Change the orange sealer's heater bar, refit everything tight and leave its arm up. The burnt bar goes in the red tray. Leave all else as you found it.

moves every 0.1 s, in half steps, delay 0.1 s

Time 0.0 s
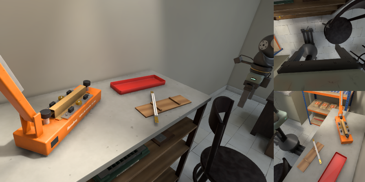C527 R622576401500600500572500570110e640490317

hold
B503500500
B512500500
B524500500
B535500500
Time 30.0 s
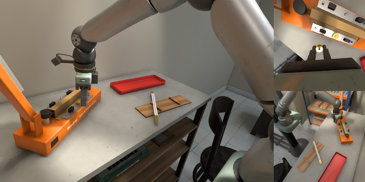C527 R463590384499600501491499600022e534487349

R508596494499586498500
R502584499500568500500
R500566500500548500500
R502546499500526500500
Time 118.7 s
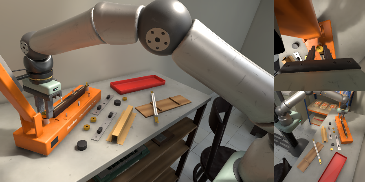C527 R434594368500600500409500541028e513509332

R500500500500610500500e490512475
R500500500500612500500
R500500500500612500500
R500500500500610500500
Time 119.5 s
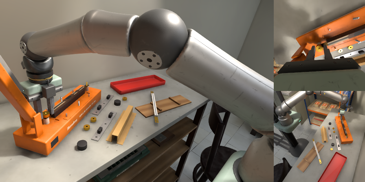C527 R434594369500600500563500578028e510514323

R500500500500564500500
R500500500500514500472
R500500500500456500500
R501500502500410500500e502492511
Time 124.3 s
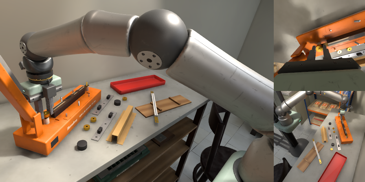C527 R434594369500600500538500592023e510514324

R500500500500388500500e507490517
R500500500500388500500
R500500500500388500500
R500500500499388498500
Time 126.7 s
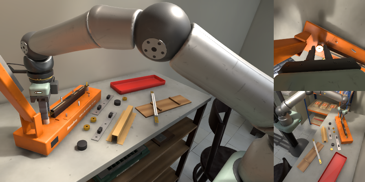C527 R434594369499600500482500598028e512511328

R500500500499612498500
R500500500500610500500
R500500500500610500500
R500502500500612500500
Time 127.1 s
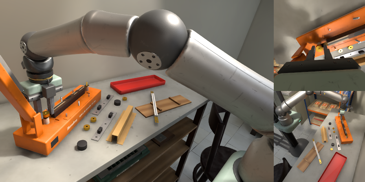C527 R434594369500600500562500578028e510514324

R500502500502586499500e493514483
R500500500500540500500
R500500500500484500472
R501500502500430500500
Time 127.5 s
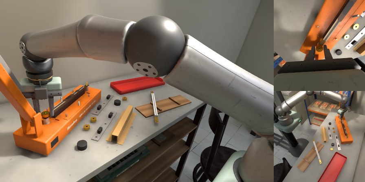C527 R434594368500600500591500541028e509516321

R500498500500398500500
R500498500500388500500e506490515
R500498500500388500500
R500498500500388500500
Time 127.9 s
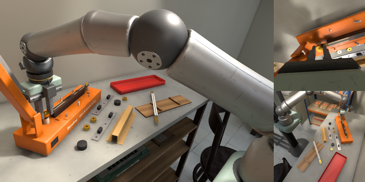C527 R434594369500600500548500588024e510514324

R500498500500388500500
R500498500500390500500e504490517
R500498500500388500500
R500498500500388500500
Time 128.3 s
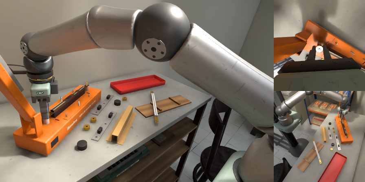C527 R434594369500600500455500589024e512511328

R499498498500390500500
R499498498500390500500e505494518
R501498497499388498500
R501498497499388498500
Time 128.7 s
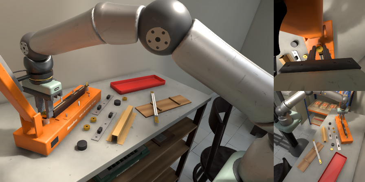C527 R434594369500600500403500524024e513509333

R502498499499388498500
R502498499499388498500e505496518
R502498499499414498500
R502498499499460498500
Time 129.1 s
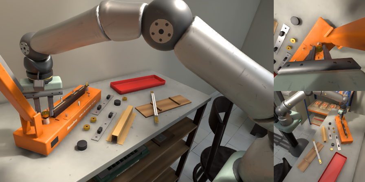C527 R434594369500600500417500444024e515508338

R502498499499516498510
R502498499500570500505
R502500499500602500500
R500502500500612500500e490508475
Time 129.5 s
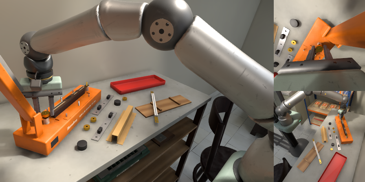C527 R434594369500600500409500458028e515507337

R500502500500612500500
R500500500500612500500
R501500502500612500500
R500500500500612500500e491512477
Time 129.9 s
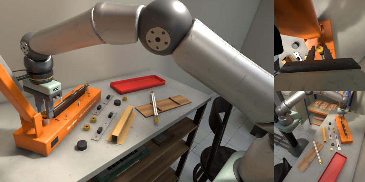C527 R434594369500600500414500551029e513509332

R500500500500610500500
R499500498500610500500
R500500500500612500500
R500500500500612500500e491514480
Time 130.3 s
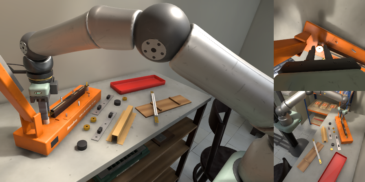C527 R434594368500600500482500598029e512511328

R500500500500610500500
R500502500500610500500
R500502500500612500500
R500500500500612500500e492516481
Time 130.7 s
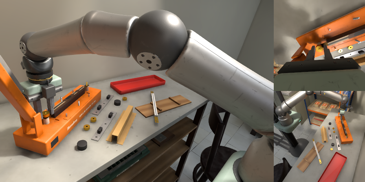C527 R434594369500600500563500578029e510514324

R500500500500586500500
R500500500500540500500
hold
hold
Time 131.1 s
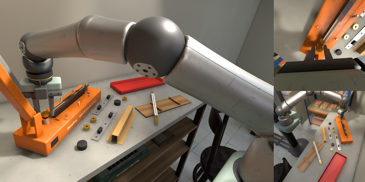C527 R434594369500600500592500538029e509516321

hold
R500500500500452500471
R500500500500406500500
R500500500500390500500
R500500500500388500500e506488515
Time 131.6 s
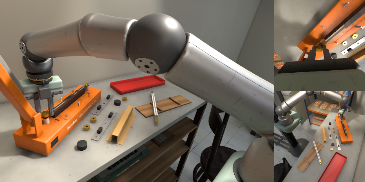C527 R434594368500600500573500568023e510515323

R500500500498388501500
R500500500500388500500
R500500500500388500500e504492517
R500500500499390498500
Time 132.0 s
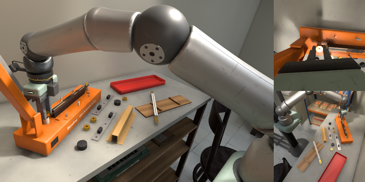C527 R434594369500600500496500600023e511512327

R500500500500390500500
R500500500500388500500
R499500498499388498500e505494518
R501500497499388498500
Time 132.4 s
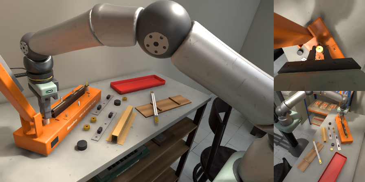C527 R434594369500600500429500571023e513510331

R501500497500388500500
R502500499499390498500
R502500499499390498500e506498520
R502500499499396498500
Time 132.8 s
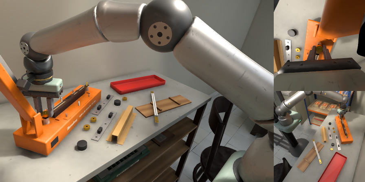C527 R434594369500600501402500482023e514508336

R502500499499436498500
R502500499499486498510
R502500499500540500505
R502500499500582500500
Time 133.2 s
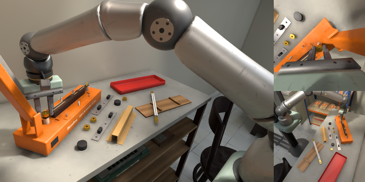C527 R434594369500600500422500438023e515508339

R500500500500600500500e491506477
R500500500500602500500
R500500500500602500500
R500500500500602500500
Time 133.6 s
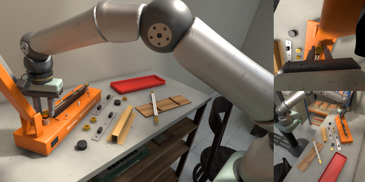C527 R434594369500600500400500494028e514508334

R500500500500602500500
R500500500500602500500e491512477
R498500501500602500500
R499500498500602500500
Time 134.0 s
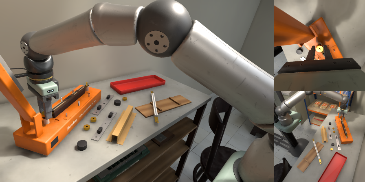C527 R434594369500600500432500573028e512510330

R500500500500602500500
R501500502500602500500
R500500500500602500500e492512481
R500500500500602500500
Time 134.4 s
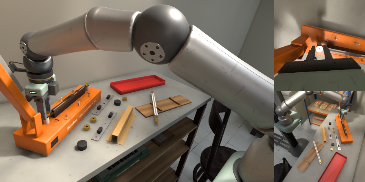C527 R434594369500600500504500600028e511512327

R500502500500602500500
R500502500500594500500
R500500500500558500500
R500500500500512500472
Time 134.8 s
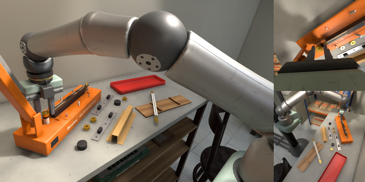C527 R434594369500600500572500569028e510514323

R500500500500460500500e501498502
R500500500500418500500
R500500500500400500500
R500500500500398500500e505490514
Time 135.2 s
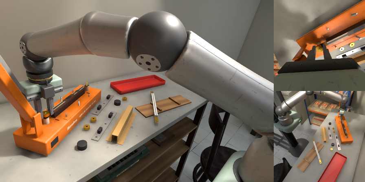C527 R434594369500600500554500584023e510514324

R500500500500398500500
R500500500500396500500
R500500500500398500500
R500500500500398500500e506492515
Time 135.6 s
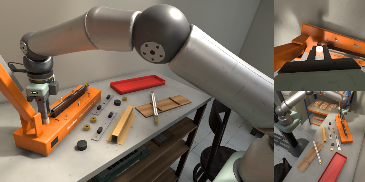C527 R434594369500600500478500597023e511511328

R500500500500398500500
R500500500500398500500
R502500499500398500500
R502498499500398500500e506492515
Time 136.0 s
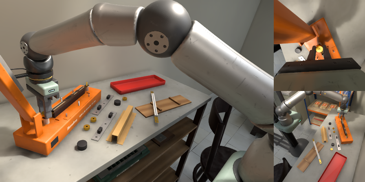C527 R434594369500600500415500553023e513509332

R502498499499398498500
R500496500500398500500
R500496500500398500500
R500496500500406500500
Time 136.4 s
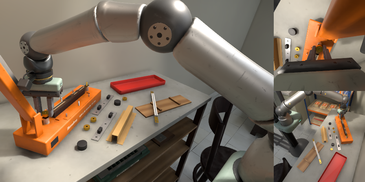C527 R434593369500600500403500477023e514508336

R500498500500442500500
hold
hold
R500500500500500500500
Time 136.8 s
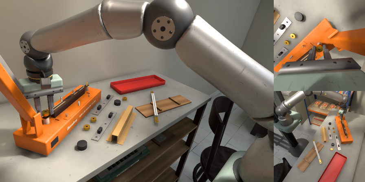C527 R434593369500600500423500437023e515507339

hold
R500498500
R500484500e500496493
R503472501
R518478502500506500500
R539494507500512500500
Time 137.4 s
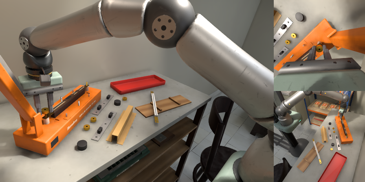C527 R434591369500600500423500437023e516506338

R562512513500518500500
R581528513500522500500
R587540499500524500500
R581546477499526498500
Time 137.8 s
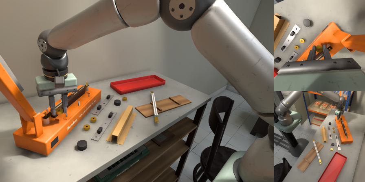C527 R445591371500600500416500445023e523495337

R561548447499526498500e515474461
R539546423500524500500
R523544409502524499500
R514542413502522499500
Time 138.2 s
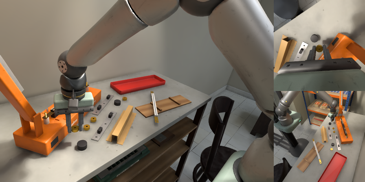C527 R461603360500600500406499465023e527489330

R508542434499516498500
R505540461500512500500
R500536483
R500530493
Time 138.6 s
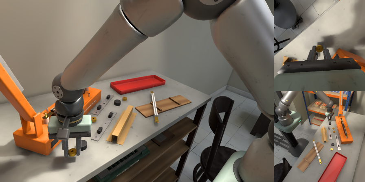C527 R463611346500600500403500477023e524491322

R500516500
R501504502498500501510
hold
hold
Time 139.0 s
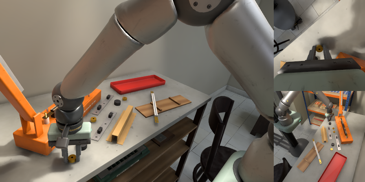C527 R463616345500600500402500479034e523493322

hold
hold
hold
R500484500
R498464504500502500500e512486489
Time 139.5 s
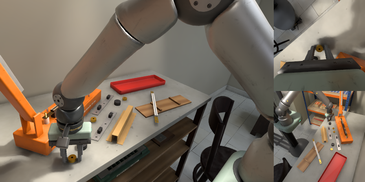C527 R463616345500600500402500478033e523493322

R490448517500510500500
R478442535499516498493
R467444559499520498500
R460448573500522500500
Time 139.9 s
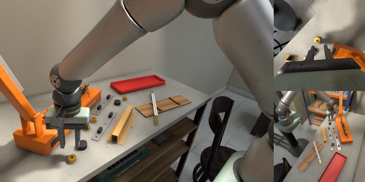C527 R460604350500600499401500487026e525490322

R456454578500524500500
R455460579500522500500
R454462582500522500500e475536534
R454462582500522500500
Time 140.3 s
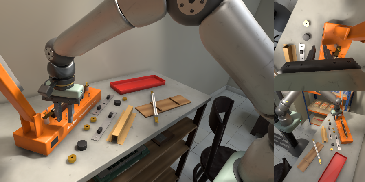C527 R450594368500600500400500504026e523494330

R455464579500520500500
R458472574500520500500
R469486555501518502500
R481500532501512502500
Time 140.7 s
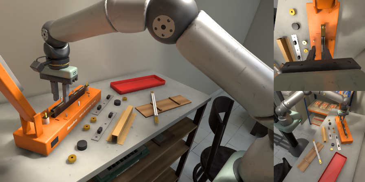C527 R441587385500600499402500521026e517504340

R490502514501506502500
R496502505
hold
hold
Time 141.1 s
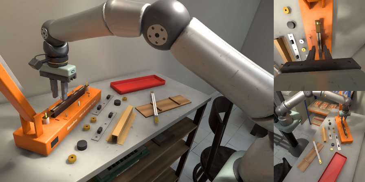C527 R439587388500600500403500525026e515509343

hold
R500516500
R500534500
R498540501
R500532500
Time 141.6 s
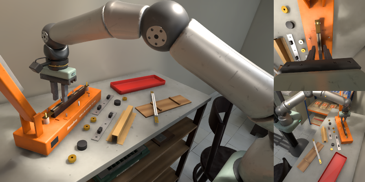C527 R439591388500600500403500524026e515510343

R500518500
hold
hold
R500500500499500498473
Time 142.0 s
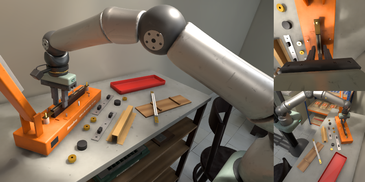C527 R439595388500600500403500524026e514511344

hold
hold
hold
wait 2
R500486500
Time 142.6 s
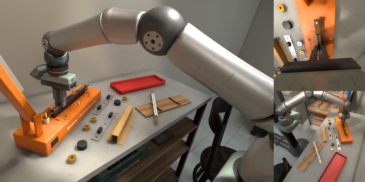C527 R439595388500600499403500524013e514512344

R500472500
R501466502501502502500
R504470507
R517478525503506501500e507486500
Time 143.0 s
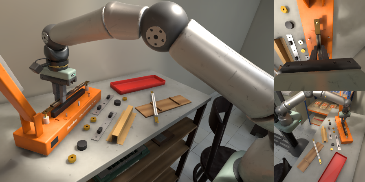C527 R439590388500600500403500525013e515510344

R531486549503510501500e512486507
R545498566504514502500
R554506579504516502500
R557510584505516504500
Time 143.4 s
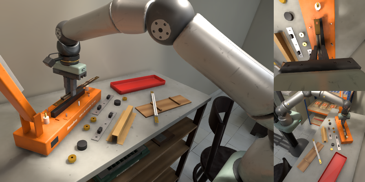C527 R447588400498600502406498534013e518506346

R557512584505514504500
R556512583502514503500
R556510586502516503500
R556510586505516504500e514502534
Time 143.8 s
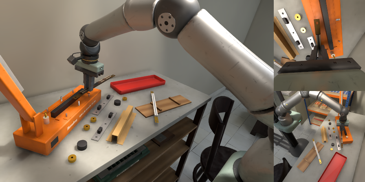C527 R460590419496600505410494544013e522503354

R556512583505514504500e514504534
R556512583502514503500e517508539
R557512584502514503500
R556512583503514505500
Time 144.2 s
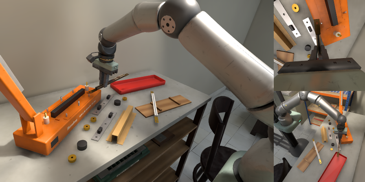C527 R471593435494600507415491553013e526504363

R556512583505516504500
R557510584503516505500
R555510584503514505500
R557512584503514505500
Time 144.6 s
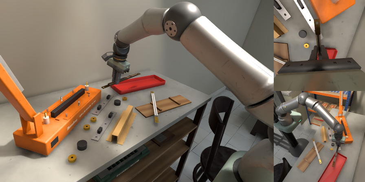C527 R484595453492599510423487562013e532508373

R555512584503514505500e524532549
R556512583503516505500e523538552
R555512581503516505500e529540553
R555514581503514505500e533544555
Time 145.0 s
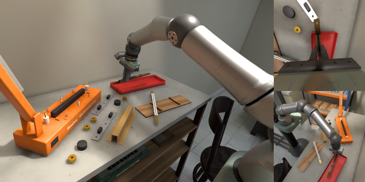C527 R498598474489598514432483571013e538515385

R549518573502514503500
R536520553502512503500
R521520531502508503500
R507510514
